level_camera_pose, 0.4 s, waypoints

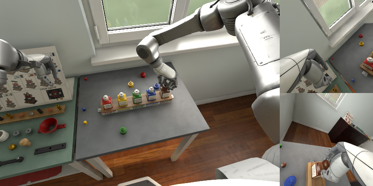R 138 542 487, 0 100 0, 92 0 -39, 27, tips 15 30 134, 26 73 135, 6 72 135, -11 47 60. L -357 406 398, 0 100 0, 2 0 -100, 13, tips 15 -30 134, 16 -71 135, 7 -47 80, -11 -44 71. Base. Head -13 51. Camera 656, 0 78 63, 100 0 0
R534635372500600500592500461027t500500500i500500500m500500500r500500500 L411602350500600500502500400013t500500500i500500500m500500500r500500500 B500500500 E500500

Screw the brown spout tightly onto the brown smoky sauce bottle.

R534636372500600500521500402012t499519494i499490497m500490496 Li501501500r500500499
